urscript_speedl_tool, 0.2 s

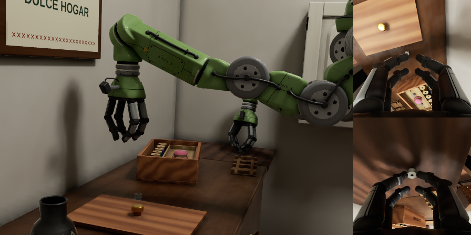R 269 324 1584, -20 94 -28, 82 0 -58, 16, tips 19 -16 147, 18 16 147, -18 14 145, -18 -12 146. L -120 190 1005, 0 100 0, -82 0 58, 13, tips 18 14 146, 18 -15 146, -18 -15 146, -18 14 147. Base. Camera 359, 1 14 99, 100 -5 0

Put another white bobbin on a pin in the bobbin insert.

speedl(in_tool([-0.200, -0.043, -0.009, -0.11, 0.00, -0.31]), a=5) # right
rq_move(253) # right
set_thumb([0.000, 0.000, 0.000]) # right
set_index([0.000, 0.000, 0.000]) # right
set_middle([0.000, 0.000, 0.000]) # right
set_ring([0.000, 0.000, 0.000]) # right
speedl(in_tool([0.000, 0.000, 0.000, 0.00, 0.00, 0.00]), a=5) # left
rq_move(230) # left
set_thumb([0.000, 0.000, 0.000]) # left
set_index([0.000, 0.000, 0.000]) # left
set_middle([0.000, 0.000, 0.000]) # left
set_ring([0.000, 0.000, 0.000]) # left
set_base([0.000, 0.000, 0.00])
